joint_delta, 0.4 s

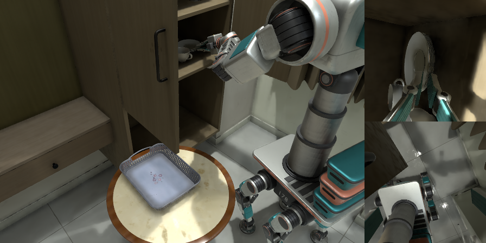R joints 106 51 -87 139 -109 112 -128, 329 -218 1110, 0 0 -100, 0 -100 0, 144. L joints 46 6 -57 62 -2 -65 1, 815 121 892, 89 14 -44, -43 -7 -90, 10. Torso joints 364. Camera -497 954 1588, 68 -37 -63, -48 -88 0

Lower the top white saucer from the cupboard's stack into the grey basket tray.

R500500500500500500500501 L517485492443484540507499
